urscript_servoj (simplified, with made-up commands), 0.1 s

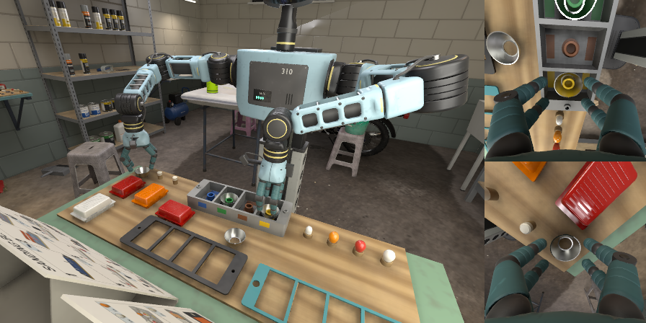R joints 74 89 -91 116 -98 75 -105, 374 -397 54, 0 0 -100, 69 -73 0, 52, tips 19 -34 131, 19 34 131, -19 35 131, -19 -35 131. L joints 102 36 -115 118 -90 70 -94, 385 100 79, 0 0 -100, -100 -10 0, 52, tips 19 34 131, 19 -34 131, -19 -34 131, -19 34 131. Torso joints 731. Base. Camera 878 236 464, -81 -37 -47, -43 90 4
right: servoj([1.2958, 1.5516, -1.5953, 2.0258, -1.7097, 1.3055, -1.8349])
right: rq_move(136)
right: set_thumb([0.019, -0.034, 0.131])
right: set_index([0.019, 0.034, 0.131])
right: set_middle([-0.019, 0.035, 0.131])
right: set_ring([-0.019, -0.035, 0.131])
left: servoj([1.7802, 0.6272, -2.0115, 2.0603, -1.5713, 1.2141, -1.6458])
left: rq_move(137)
left: set_thumb([0.019, 0.034, 0.131])
left: set_index([0.019, -0.034, 0.131])
left: set_middle([-0.019, -0.034, 0.131])
left: set_ring([-0.019, 0.034, 0.131])
set_torso([0.731])
set_base([0.000, 0.000, 0.0000])

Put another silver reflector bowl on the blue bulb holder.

right: servoj([1.2603, 1.5339, -1.6193, 2.0041, -1.7395, 1.2490, -1.8294])
right: rq_move(151)
right: set_thumb([0.019, -0.029, 0.131])
right: set_index([0.019, 0.029, 0.131])
right: set_middle([-0.019, 0.030, 0.131])
right: set_ring([-0.019, -0.030, 0.131])
left: servoj([1.8020, 0.6028, -1.9861, 2.0000, -1.5137, 1.2393, -1.4756])
left: rq_move(133)
left: set_thumb([0.019, 0.035, 0.131])
left: set_index([0.019, -0.035, 0.131])
left: set_middle([-0.019, -0.035, 0.131])
left: set_ring([-0.019, 0.035, 0.131])
